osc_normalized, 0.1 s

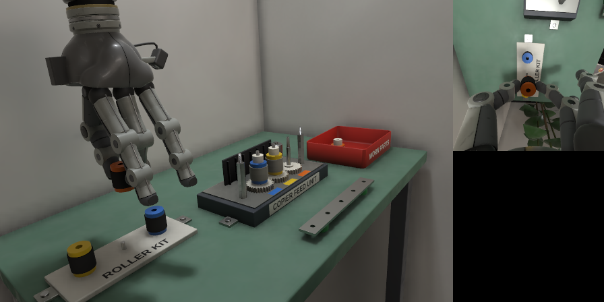R 628 190 129, 0 0 -100, -98 -21 0, 27, tips 0 -27 176, 30 99 175, 0 23 178, -30 100 174. Camera 180 319 276, 79 -54 -30, -58 -81 -9

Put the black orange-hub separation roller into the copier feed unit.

[0.003, -0.134, 0.049, 0.000, 0.000, 0.000, 0.85, 0.000, 0.012, -0.006, 0.000, -0.011, 0.003, 0.000, -0.019, -0.009, 0.000, 0.000, 0.000]
